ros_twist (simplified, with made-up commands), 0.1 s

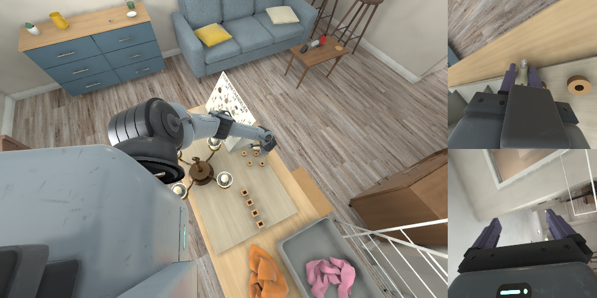R 579 -395 1560, 98 -5 18, 18 24 -95, 94. L 456 527 838, 12 34 -93, -24 -90 -36, 29. Base. Head 85 63. Camera 165 62 1802, 4 44 -89, 100 -9 0

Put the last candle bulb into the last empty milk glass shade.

right_twist: {linear: {x: 0.000, y: 0.000, z: 0.000}, angular: {x: 0.00, y: 0.00, z: 0.00}}
right_gripper: {position: 0.094}
left_twist: {linear: {x: 0.000, y: -0.004, z: 0.162}, angular: {x: 0.00, y: 0.00, z: 0.00}}
left_gripper: {position: 0.024}
cmd_vel: {linear: {x: 0.000, y: 0.000}, angular: {z: 0.00}}
head: {pan: 0.00, tilt: 0.00}
